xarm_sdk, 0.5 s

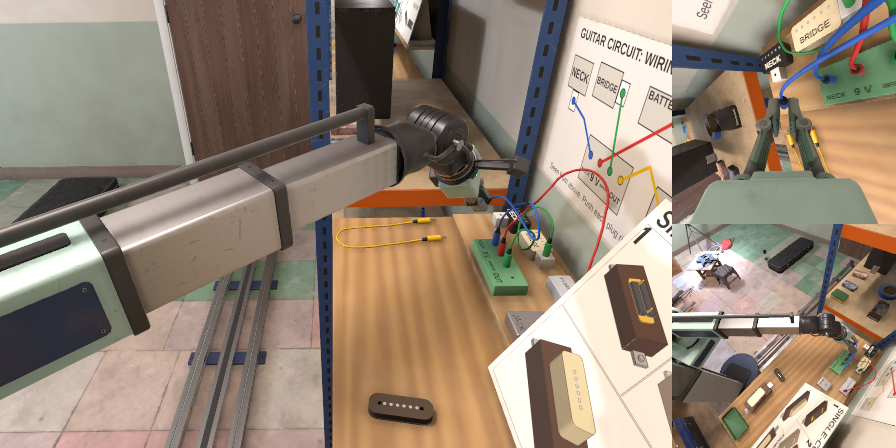R 334 -871 103, 25 -64 -73, -63 46 -62, 11. Base. Camera -258 -369 510, 79 -30 -53, -36 -93 -1
arm.set_servo_cartesian([334.0, -870.9, 102.7, -139.3, -16.9, -140.3])
arm.set_gripper_position(95)
base.move(0.0, 0.0, 0.0)

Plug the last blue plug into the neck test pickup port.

arm.set_servo_cartesian([370.7, -937.2, 89.5, -178.1, -46.2, -112.4])
arm.set_gripper_position(0)
base.move(0.0, 0.1, 0.0)
